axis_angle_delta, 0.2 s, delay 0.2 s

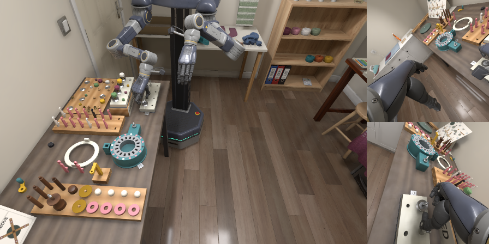R 589 -22 904, 0 0 -100, 97 -24 0, 29, tips 16 16 107, 16 78 108, 6 43 74, -10 41 65, -21 39 59. L 560 205 1097, 0 0 -100, -100 0 0, 96, tips 15 12 123, 21 -106 124, 4 -106 125, -13 -107 122, -28 -104 102. Base. Camera 1361 421 1629, -67 -18 -72, -27 96 1

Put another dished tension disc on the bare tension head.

right position: 0.1 -0.7 9.0; rotation: 0.00 0.01 -1.00 2.9; gripper: 2.9; thumb: 0.0 0.0 0.0; index: 0.0 0.0 0.0; middle: 0.0 0.0 0.0; ring: 0.0 0.0 0.0; little: 0.1 0.0 0.0
left position: 0.0 0.0 0.0
base: 0.0 0.0 0.0
